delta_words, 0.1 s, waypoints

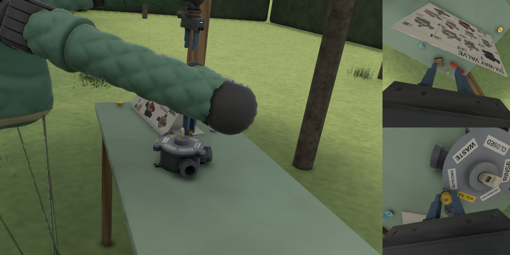R 38 496 1260, 1 100 1, -62 1 -79, 24. L 21 253 1631, 0 100 0, -61 0 79, 43. Base. Camera 596, 3 36 93, 100 -9 0

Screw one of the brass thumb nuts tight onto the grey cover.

R left 1 cw 15 tipleft 1 close 8 L right 0 tipaway 0 B500500500
